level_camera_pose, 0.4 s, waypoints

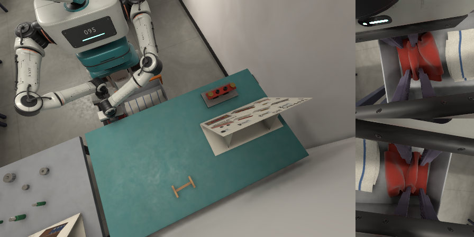R -474 1008 446, -17 98 -12, -89 -20 -40, 24. L -429 1008 369, -24 97 7, 90 20 40, 24. Base. Camera 1758, -2 94 35, 100 2 0
R381752362483598488411480460024 L393752342476597507590520540024 B500500500

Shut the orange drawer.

R379749361482598488411478460024 L390749341474596506589522540024
